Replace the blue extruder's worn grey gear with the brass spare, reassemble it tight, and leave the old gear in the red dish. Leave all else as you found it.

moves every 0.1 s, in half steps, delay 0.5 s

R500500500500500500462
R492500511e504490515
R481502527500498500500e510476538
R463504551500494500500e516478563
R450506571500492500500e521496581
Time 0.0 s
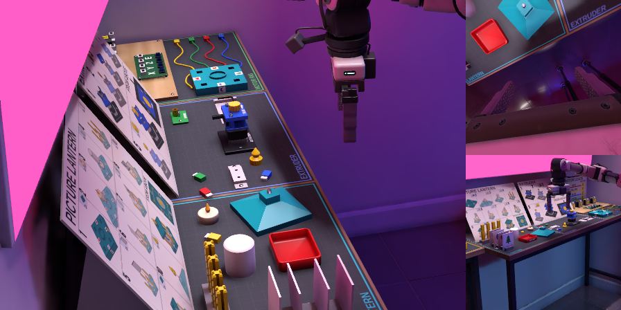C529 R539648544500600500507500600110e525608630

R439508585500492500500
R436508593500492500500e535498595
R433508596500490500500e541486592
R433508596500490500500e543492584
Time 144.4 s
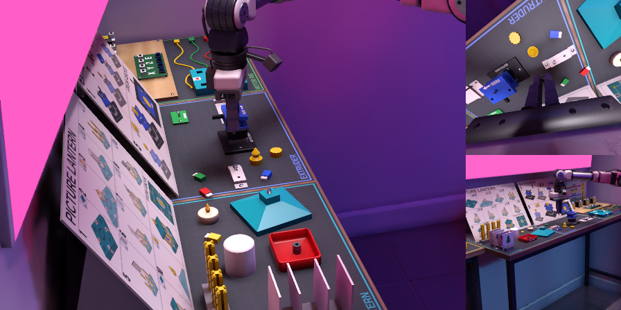C529 R491667589500600500483500401007e538618665

R500514500502502500500
R500506500
R500502500
hold
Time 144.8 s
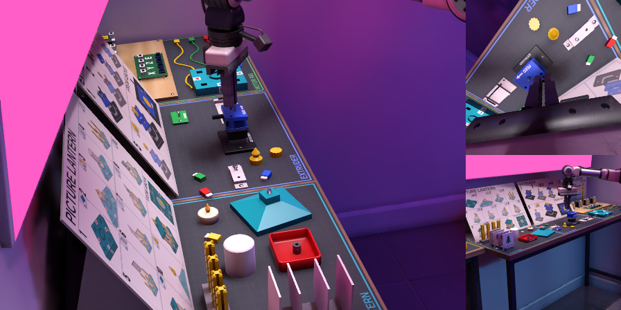C529 R490664605500600499462499408007e545617674

hold
hold
R502504500
R502508498
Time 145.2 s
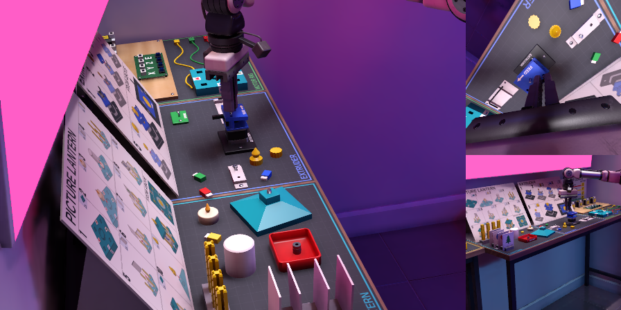C529 R489667605500600500459500409007e545618675

R502510500
R500508500
R500504500
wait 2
R500504500
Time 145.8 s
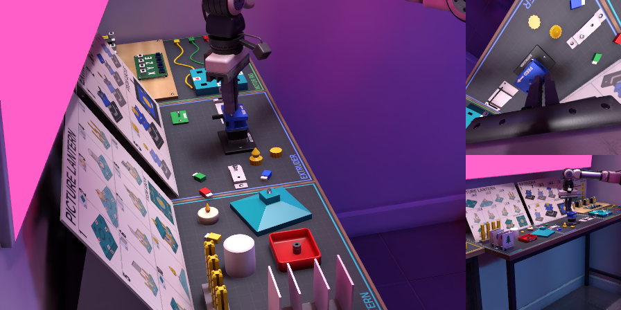C529 R490668605500600500459500409007e546619675

R500508500
R500510500
R500510500
R500506502
hold
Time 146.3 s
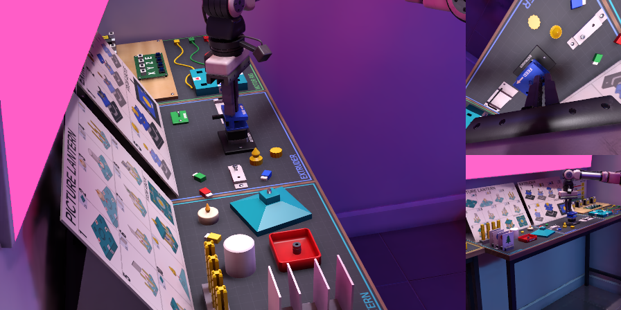C529 R490669605500600500459500409007e546619675

hold
R504504501e502496502
R502504500e503494505
hold
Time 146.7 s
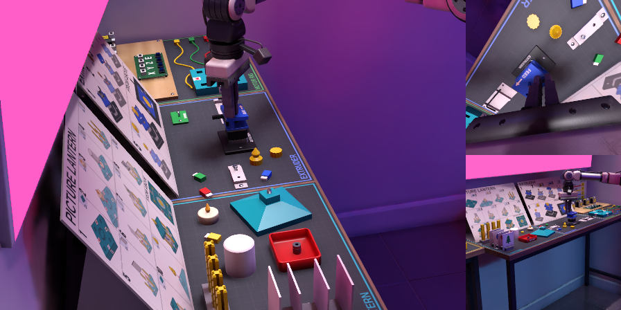C529 R490670605499600500459500409007e546620675

hold
hold
R502504502500546498500
R502504502500590498500e500502500
R502504502500616498500
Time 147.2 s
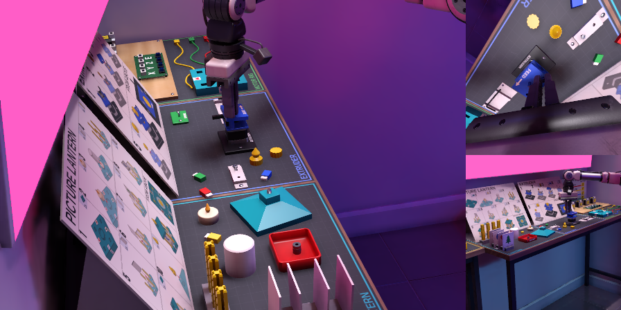C529 R490670605499600500459500409007e546620675

R502504502500618498500e500500500
R502504502500620498500
R502504502500620500500e500500500
R502504502500620500500
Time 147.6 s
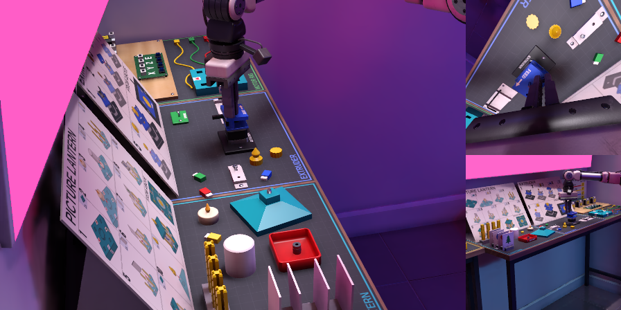C529 R490670605499600500451500413007e546620675

R502504502498620498500e500498500
R502504502498620498500
R502504502500620498500
R502504502500620498500e500502500
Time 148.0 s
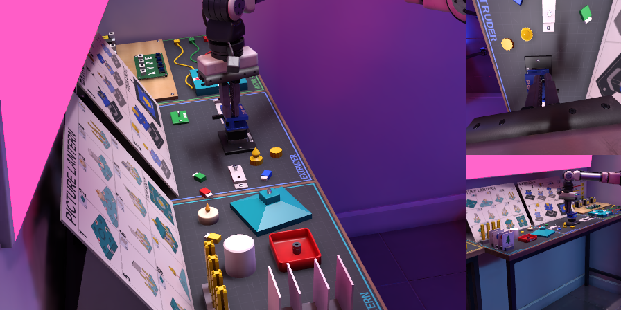C529 R490670605500600500403500474007e546620675

R502504502500620498500
R502504502500620498500e500500500
R502504500500620498500
R502504500500620500500e500500500
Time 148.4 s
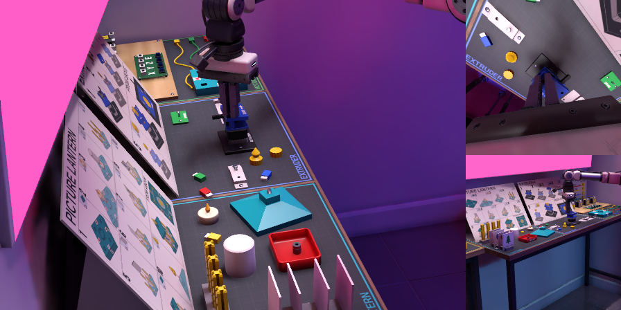C529 R489670605500600499415500553007e546620675

R502504500498620500500
R502502500498620500500e500500500
R502502500498620498500
R502500500500620498500e502498502
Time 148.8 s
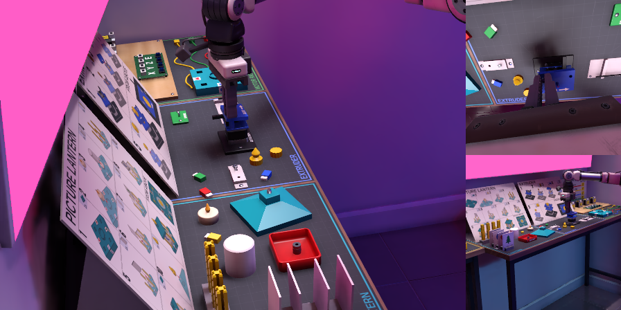C529 R489670605500600500480500598007e546620675

R502500500500618500500
R500498500500618500500e500498500
R500496500498612500500
R500496500498574500500
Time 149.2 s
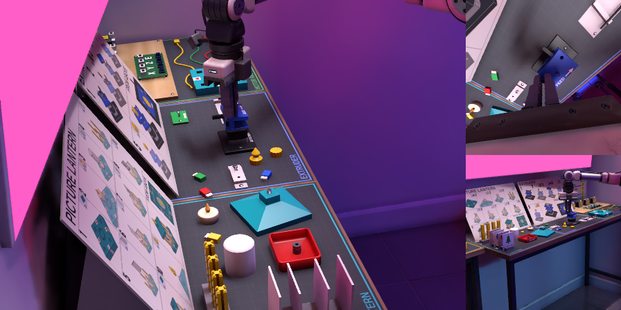C529 R489670605499600500558500581007e546621675

R500496500500532500500
hold
hold
R500496500500498500510
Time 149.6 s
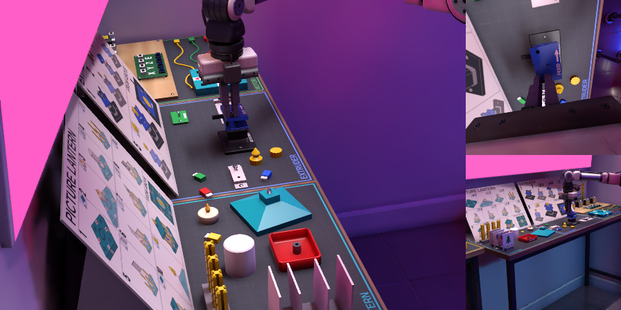C529 R489670605500600500599500513007e546621675

R500496500500500500506
hold
hold
R500498500500496500500
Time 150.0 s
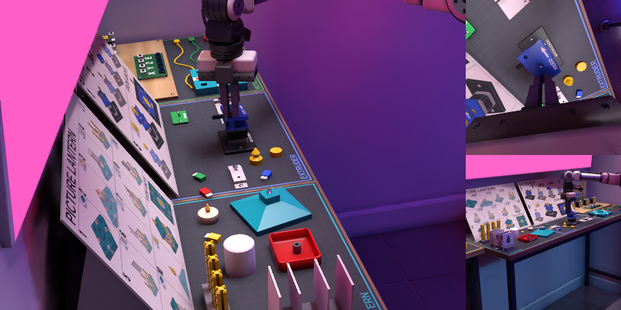C529 R490670605500600500598500480007e546621675

R500488500500486500500
R500476500500470500500e500480502
R500470498500440500500e498478500
R500474498500410500500e498486498
